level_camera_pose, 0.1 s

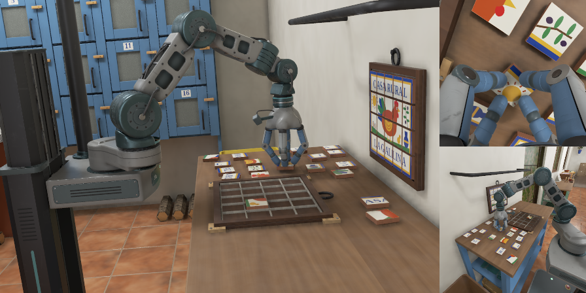R 169 369 1379, 0 100 0, 23 0 97, 30, tips 0 -24 157, 25 0 157, 0 25 157, -24 0 157. Base. Camera 1224, -2 22 97, 100 8 0
R542592595500600500523500597030t500500500i500500500m500500500r500500500 B500500500

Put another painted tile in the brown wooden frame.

R541589592500600500534500594015t500512495i481500491m500481491r518500492
